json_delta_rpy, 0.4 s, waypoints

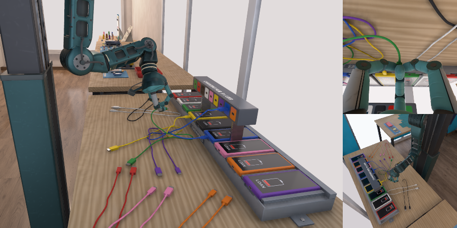R 338 4 61, 43 -2 -90, 48 85 21, 11, tips 0 -16 138, 12 7 136, 10 -6 123. Base. Camera 61 -925 412, 29 89 -36, 95 -30 4

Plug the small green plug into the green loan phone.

{"arm": {"position": {"x": 31.6, "y": 11.2, "z": -20.0}, "rotation": {"roll": 0.7, "pitch": 2.7, "yaw": 1.2}, "grip": 0.00, "thumb": {"thumb_x": 0.0, "thumb_y": 16.0, "thumb_z": -14.0}, "index": {"index_x": -16.0, "index_y": -10.0, "index_z": -14.0}, "middle": {"middle_x": -3.0, "middle_y": 2.0, "middle_z": 2.0}}, "base": {"forward": 0.1, "left": 0.0, "turn_left": 0.0}}
